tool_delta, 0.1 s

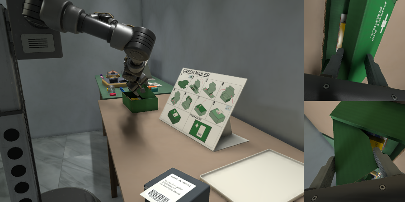R -64 285 1318, 22 60 77, -73 63 -28, 71. L -100 253 1421, 13 99 5, 93 -14 34, 42. Base. Camera 1200, -1 26 97, 100 2 0

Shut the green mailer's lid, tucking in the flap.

R501500501499500500515 L500500501500500500499 B500500500
